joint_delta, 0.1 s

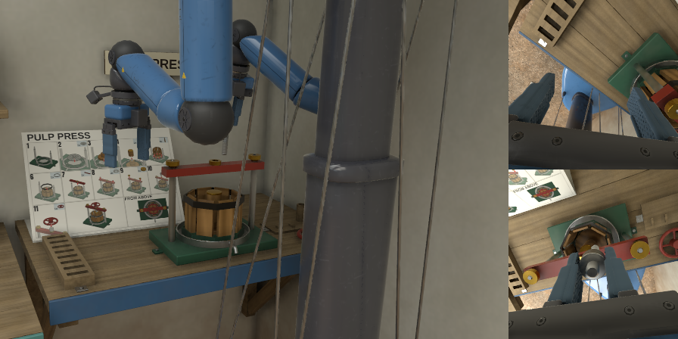R joints -30 2 123 -5 -114 -144, 416 -43 1071, 20 3 -98, -14 -99 -6, 31. L joints 8 -12 125 0 -113 -160, 347 252 1003, 0 0 -100, 46 -89 0, 94. Torso joints 835. Base. Camera -804 650 1270, 82 -53 -23, -53 -85 5

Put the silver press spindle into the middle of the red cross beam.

R433496512484504399469 B500500500
